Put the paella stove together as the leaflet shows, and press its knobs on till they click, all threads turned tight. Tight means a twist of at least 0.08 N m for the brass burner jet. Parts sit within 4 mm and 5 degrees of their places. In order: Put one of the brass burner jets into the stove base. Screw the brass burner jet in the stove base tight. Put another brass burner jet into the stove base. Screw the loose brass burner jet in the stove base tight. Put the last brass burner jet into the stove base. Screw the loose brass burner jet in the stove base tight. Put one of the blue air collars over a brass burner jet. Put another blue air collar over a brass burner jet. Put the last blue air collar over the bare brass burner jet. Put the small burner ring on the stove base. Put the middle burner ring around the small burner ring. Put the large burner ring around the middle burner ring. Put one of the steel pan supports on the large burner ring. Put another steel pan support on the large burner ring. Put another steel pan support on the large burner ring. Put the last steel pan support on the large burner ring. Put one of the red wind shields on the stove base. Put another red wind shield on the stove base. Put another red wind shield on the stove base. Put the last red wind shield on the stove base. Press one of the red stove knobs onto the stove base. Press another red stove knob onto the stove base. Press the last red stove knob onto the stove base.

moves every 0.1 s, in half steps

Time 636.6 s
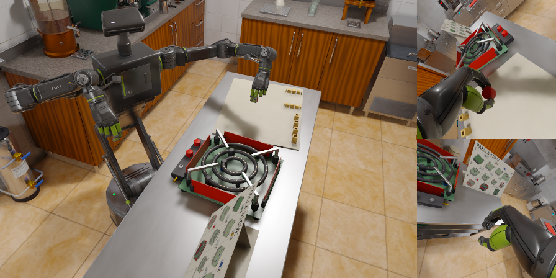C541 R417695479500600499562499422024t515528625i523566625m506566625r490540566l478539559e329673501 L564722587501600500537499593026t515475624i523434625m507434625r490457556l478458551e527692660

L418474415499514501500t501482495i499508498m499507497
L416486414499516501500t501481495i499509498m499508497e509492462
L416494414500516500500e509490456
L415496413500516500500t501485496i499507498m500506498
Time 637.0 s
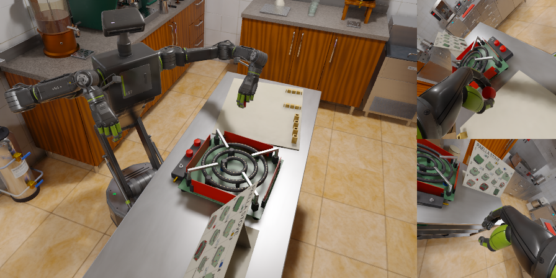C541 R417695478500600499562499422024t515528625i523566625m506566625r490540566l478539559e329673501 L547719568501600500547499588026t515474624i523433625m506434625r490457556l478458551e530690652

L413498414500516500500
L413498414499516501500
L416498414499516501500i499508498e504492424
L416498414500518500500e500490417
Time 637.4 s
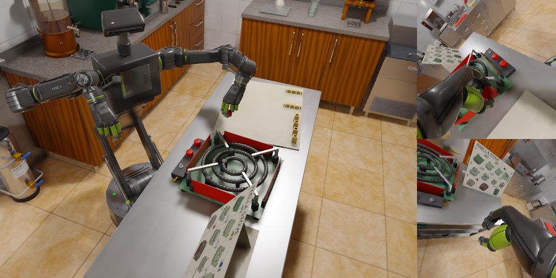C541 R417695478500600499562499422024t515528625i523566625m506566625r490540566l478539559e329673501 L529719549500600500558499582026t515474624i523433625m506434625r490457556l478458551e531689637

L416498414499516499500e495490412
L415498415497516500500e490492413
L415500415499516501500e483492408
L416500414499516501500
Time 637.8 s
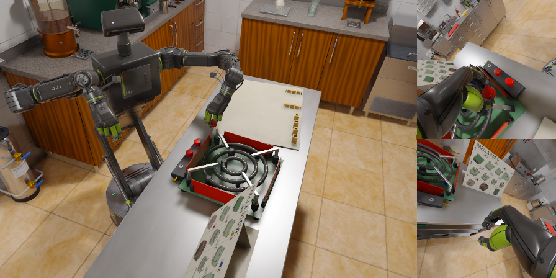C541 R417695478500600499562499422024t515528625i523566625m506566625r490540566l478539559e329673501 L511719530500600500567500574026t515474624i523433625m506434625r490457556l478458551e529687618

L416500414499514499500
L418504415499514499500t501484496
L418510415500514500500t501482495i499509498m500508498e453498408
L419524420499514501500t502479494i499511497m500509497e449504412
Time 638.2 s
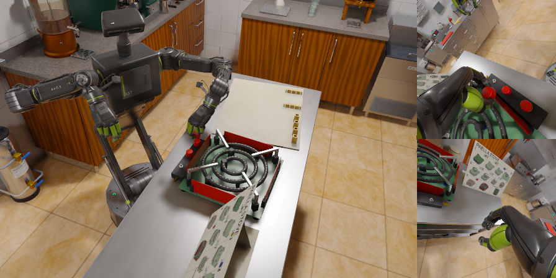C541 R417695478500600499562499422024t515528625i523566625m506566625r490540566l478539559e329673501 L493720511500600501575499566026t515474624i524433625m506434625r490457556l478458551e520687596

L425542425497512500500
L441564440497510500500
L461582460497510500500
L480584478499508499500
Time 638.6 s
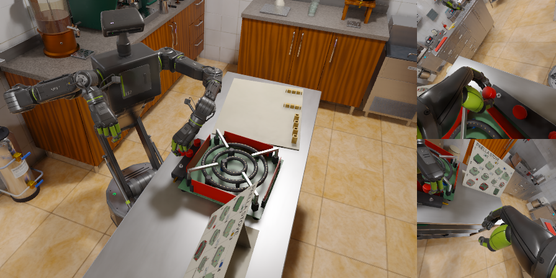C541 R416695478501600499562499422024t515528625i523566625m506566625r490540566l478539559e329673501 L480734497500600500581500559025t515474624i524434625m506434625r490457556l478458551e510693582

L490566493
L496538499t501482495i498509497m500508497e496516499
Lt501485496i499508498m500506498
L500498503
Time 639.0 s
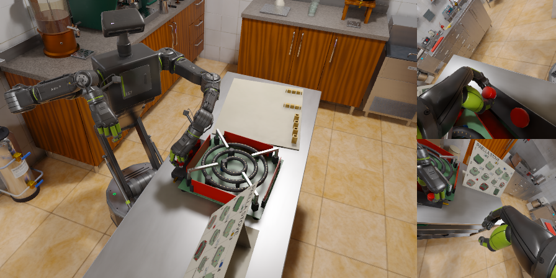C541 R417695478500600499562499422024t515528625i523566625m506566625r490540566l478539559e329673501 L478744495501600500582499558026t515474624i524434625m506434625r490457556l478458551e509698580

hold
hold
hold
hold
L502498504
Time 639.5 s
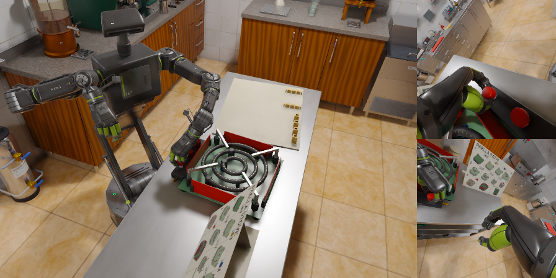C541 R417695478500600499562499422024t515528625i523566625m506566625r490540566l478539559e329673501 L478744495501600500582499558026t515474624i524433625m506434625r490457556l478458551e509698580

L503498506
L503498506
hold
hold
hold
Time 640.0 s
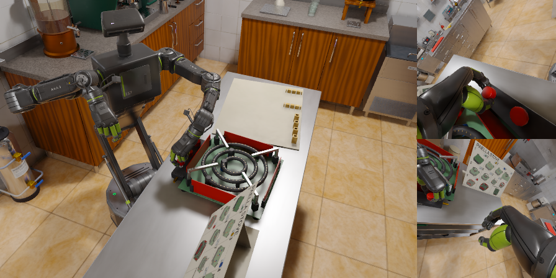C541 R417695478500600499562499422024t515528625i523566625m506566625r490540566l478539559e329673501 L479744495501600500582499558026t515474624i524433625m506434625r490457556l478458551e509698581

L500500503504500498500
L500500503507500496500
L499500501506500497500
L501502501
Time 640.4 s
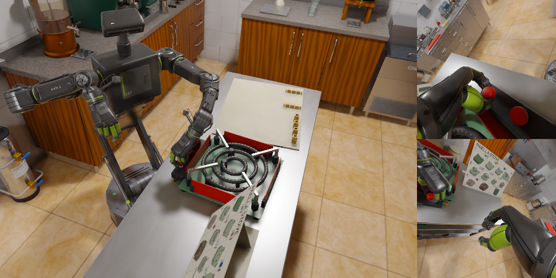C541 R416695478501600499562499422024t515528625i523566625m506566625r490540566l478539559e329673501 L479744495502600504581496558026t515474624i524433625m506434625r490457556l478458551e508697579

L500506503
L500508503
L500510503
L500510503
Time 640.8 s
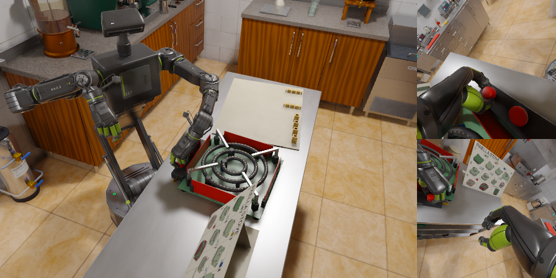C541 R417695478500600499562499422024t515528625i523566625m506566625r490540566l478539559e329673501 L479747495502600504581496558026t515474624i524433625m506434625r490457556l478458551e507698579

L500510503t502485496i498508498
L500508503
L500508503
L502512504t502484496i499509498
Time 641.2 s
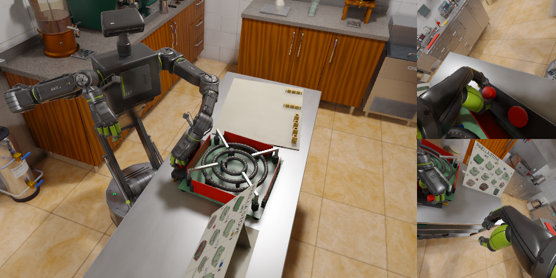C541 R416695478501600499562499422024t515528625i523566625m506566625r490540566l478539559e329673501 L479748495502600503581496558026t515475624i523434625m506434625r490457556l478458551e507700579

L500498503t502481495m500507498
Lt502480494i499510497m500508497
hold
hold
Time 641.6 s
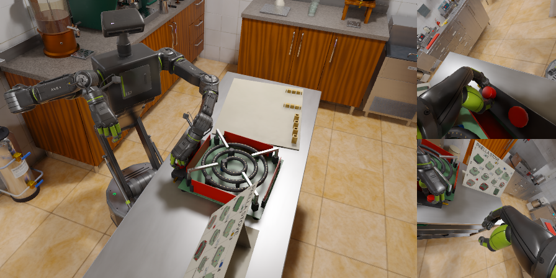C541 R417695478500600499562499422024t515528625i523566625m506566625r490540566l478539559e329673501 L479748495502600504581496558025t515474624i524434625m506434625r490457556l478458551e507700579

hold
hold
Lt502484496i498509498m500506498
L500502506t502485496i498508498
L502506507500500497500
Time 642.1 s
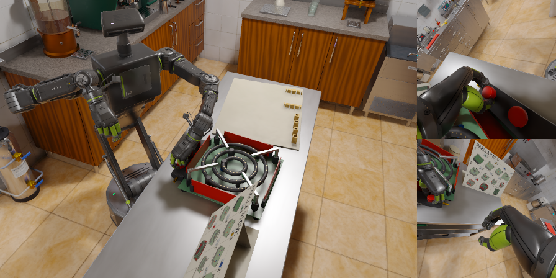C541 R417695478501600499562499422024t515528625i523566625m506566625r490540566l478539559e329673501 L479748495502600504581496558026t515474624i524433625m506434625r490457556l478458551e507700579

L502510507t501484496i499509498
L503512506t502482495i499510497m500507498
L503516506t502480494i499511497m500508497
L503520506t502479494i498512497m500509497
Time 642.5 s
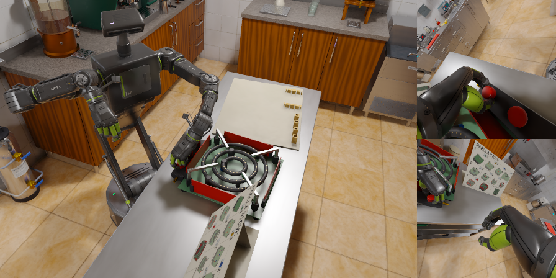C541 R416695478501600499562499422024t515528625i523566625m506566625r490540566l478539559e329673501 L479748495503600503581496558025t515474624i524434625m507434624r490457556l478458551e507700579

L503522506
L503526506i498511497
L502528507503500500500
L501498501500500500500
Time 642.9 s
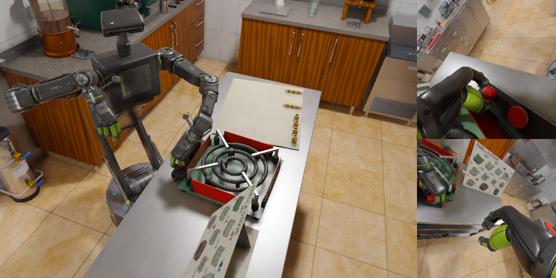C541 R416695479501600499562499422024t515528625i523566625m506566625r490540566l478539559e329673501 L479749495503600502581497558025t515474624i523434625m507434624r490457556l478458551e507701579

L502498504501500499500
hold
hold
hold
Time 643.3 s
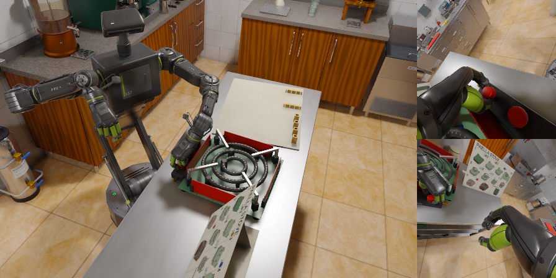C541 R417695478500600499562499422024t515528625i523566625m506566625r490540566l478539559e329673501 L479749495503600503581496558025t515474624i523434625m507434624r490457556l478458551e507700579

hold
L502500507501500499500t502483496i499508498m499507498
L502498507t501493498i500503499m500503499
Lt500501500i500499500m500499500
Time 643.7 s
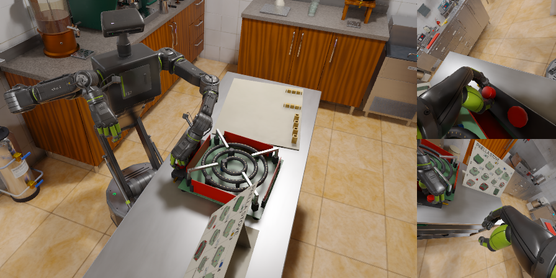C541 R417695478501600499562499422024t515528625i523566625m506566625r490540566l478539559e329673501 L479748495503600503581495558026t515474624i524433625m506433625r490457556l478458551e508700579

Lt500503500i500497500m501497500
Lt500505500i500496500m500496500
Lt500509500i500491500m500490500r500500503l500500502
Lt500507500m500490500r500502506l501502505
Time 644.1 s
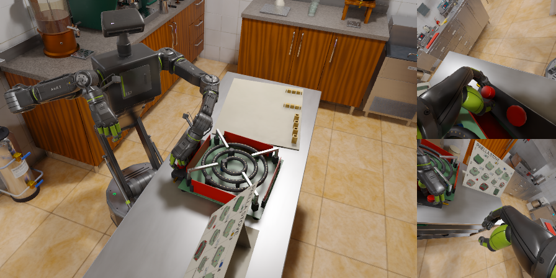C541 R417695478500600499562499422024t515528625i523566625m506566625r490540566l478539559e329673501 L479749496504600504581495558041t515481624i524425625m507425625r490457557l478458552e508700579

Lt500501500i500498500m500497500r500504505l500501503
L500482503t500510500i500490500m500490500r500502505l501502505
L500460503t501513500i500487500m500488500r500499503l500501504
L503432508500492500500r500499503
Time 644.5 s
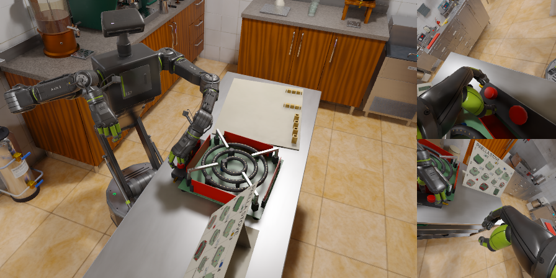C541 R417695478500600499562499422024t515528625i523566625m506566625r490540566l478539559e329673501 L479743496503600504581495559064t515492624i524413625m507413625r490459564l478461558e508698579

L507410515500480500500t500506500i500495500r500500502e519448524
L513394521499468501500t500502500l501500501e526436533
L515386522499460501500r500501501
L519388529499456501500
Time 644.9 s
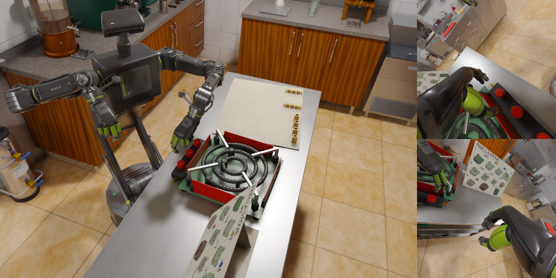C541 R417695478500600499562499422024t515528625i523566625m506566625r490540566l478539559e329673501 L482721499502600503564496577071t515496624i524411625m507410625r490460566l479461559e513686586

L522390538499452501500
L534402552499448501500e525432563
L542416568500448500500
L553436581499446499500
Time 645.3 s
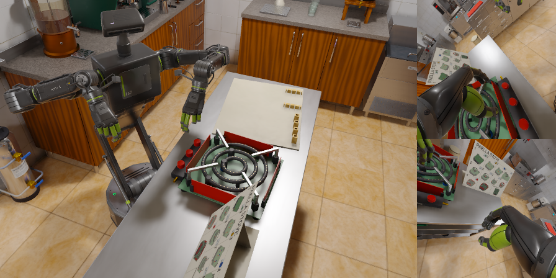C541 R417695478501600499562499422024t515528625i523566625m506566625r490540566l478539559e329673501 L489701511501600502530498595071t515496624i524411625m507410625r490460566l479461559e519672600

L557454591497444500500
L561472598499444501500
L563484599500444500500e519484601
L566492599500444500500e513490599
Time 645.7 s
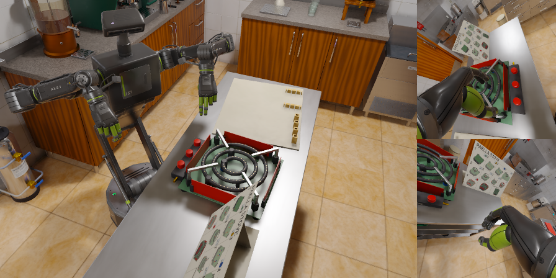C541 R417695478500600499562499422024t515528625i523566625m506566625r490540566l478539559e329673501 L503696531500600500489500599071t515496624i524411625m507410625r490460566l479461559e525667622

L564496601500446500500e509500595
L564498601500450500500e506508592
L563498599501454499500
L561498595501458499500
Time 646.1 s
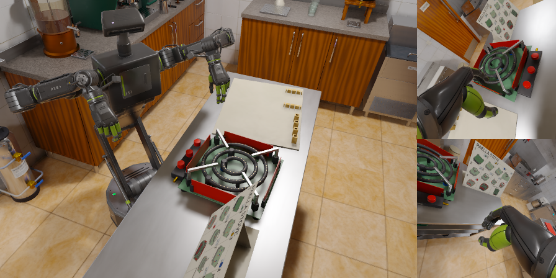C541 R417695478501600499562499422024t515528625i523566625m506566625r490540566l478539559e329673501 L516696553500600500454500589071t515496624i524411625m507410625r490460566l479461559e526668643

L558500589501462499500
L550498575501472501500
L535498556501482501500
L521498534501490499500
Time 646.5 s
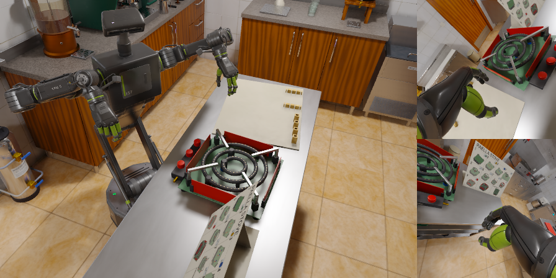C541 R417695479500600499562499422024t515528625i523566625m506566625r490540566l478539559e329673501 L526696567499600499438500578071t515496624i524411625m507410625r490460566l479461559e526674656

L506498514
hold
hold
hold
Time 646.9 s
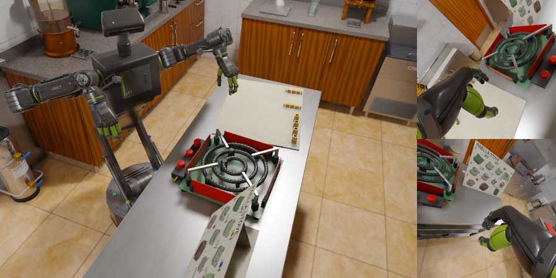C541 R417695478500600499562499422024t515528625i523566625m506566625r490540566l478539559e329673501 L526696568500600500437500578071t515496624i524411625m507410625r490460566l479461559e525674657

hold
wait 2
L497498500
hold
hold
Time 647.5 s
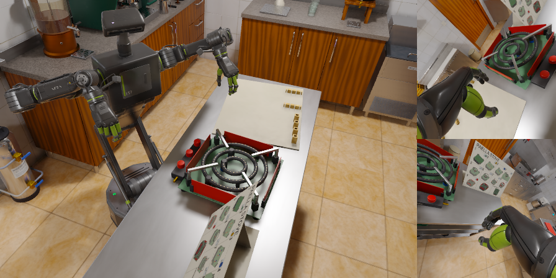C541 R417695478500600499562499422024t515528625i523566625m506566625r490540566l478539559e329673501 L526696567500600500437500578071t515496624i524411625m507410625r490460566l479461559e525674657

hold
hold
hold
hold
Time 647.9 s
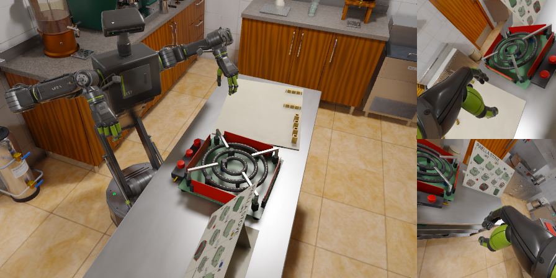C541 R417695478500600499562499422024t515528625i523566625m506566625r490540566l478539559e329673501 L526696568500600500437500578071t515496624i524411625m507410625r490460566l479461559e525674657

hold
hold
hold
hold
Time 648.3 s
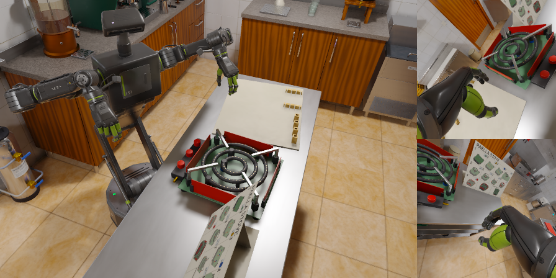C541 R417695478500600499562499422024t515528625i523566625m506566625r490540566l478539559e329673501 L526696568500600500437500578071t515496624i524411625m507410625r490460566l479461559e525674657

done
